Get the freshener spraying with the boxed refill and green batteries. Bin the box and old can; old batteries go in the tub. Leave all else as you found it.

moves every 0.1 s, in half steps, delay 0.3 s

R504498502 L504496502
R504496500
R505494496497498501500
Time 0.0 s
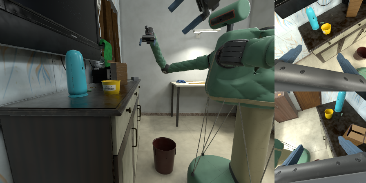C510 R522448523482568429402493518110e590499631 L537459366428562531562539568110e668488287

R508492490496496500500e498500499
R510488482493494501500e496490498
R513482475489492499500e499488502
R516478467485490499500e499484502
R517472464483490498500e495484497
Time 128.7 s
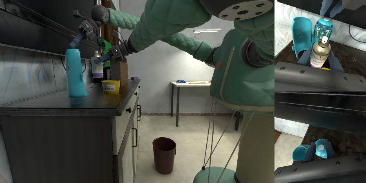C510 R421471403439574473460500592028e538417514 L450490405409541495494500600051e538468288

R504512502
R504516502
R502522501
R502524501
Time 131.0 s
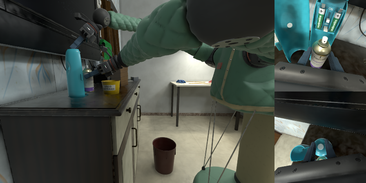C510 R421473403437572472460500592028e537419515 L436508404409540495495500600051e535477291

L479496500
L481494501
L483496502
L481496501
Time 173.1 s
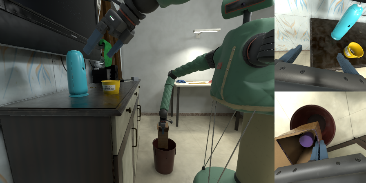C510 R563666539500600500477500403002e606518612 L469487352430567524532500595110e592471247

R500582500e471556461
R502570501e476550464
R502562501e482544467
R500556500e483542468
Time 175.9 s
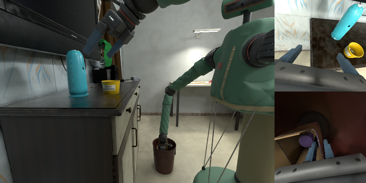C510 R563728539500600500477500403022e592558583 L469487352430567524532500595110e592471247

R500446500
R501444498
R502434501
R500416500e505446537
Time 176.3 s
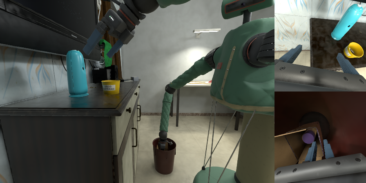C510 R564721539500600500477500403022e593552588 L469487352430567524532500595110e592471247

R502404501e506436542
R502396501500500500540e513434543
R502388501500500500540e521430546
R502386501500500500540e523430542
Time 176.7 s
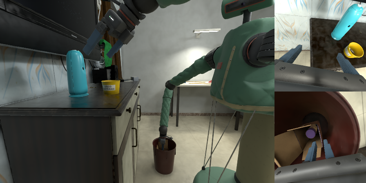C510 R563704539499600500477500403022e596542596 L469487352430567524532500595110e592471247

R504390502499500497540e525432539
R502388501498500499540e528434536
R500400500500500500540
R502416501500500500540
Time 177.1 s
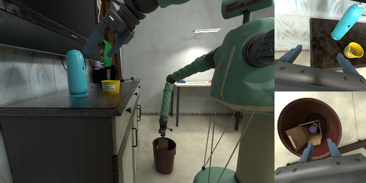C510 R563684539499600500477500403045e601526607 L469487352430567524532500595110e592471247

R502436501500500500525
R500454500
R501474498
R502490501
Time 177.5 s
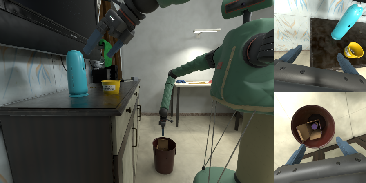C510 R564661539499600500477500403095e609514615 L469487352430567524532500595110e592471247

hold
hold
hold
hold
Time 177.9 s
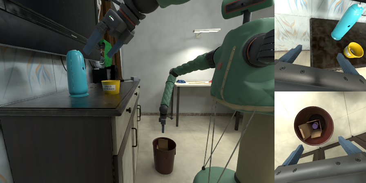C510 R564653539499600500477500403110e612510616 L469487352430567524532500595110e592471247

hold
hold
hold
hold
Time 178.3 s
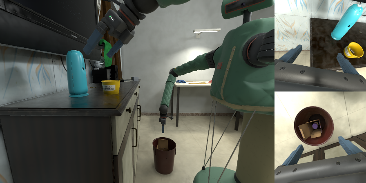C510 R564653539499600500477500403110e612510616 L469487352430567524532500595110e592471247

hold
hold
hold
hold
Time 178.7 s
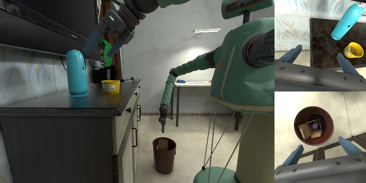C510 R564653539499600500477500403110e612510616 L469487352430567524532500595110e592471247

done
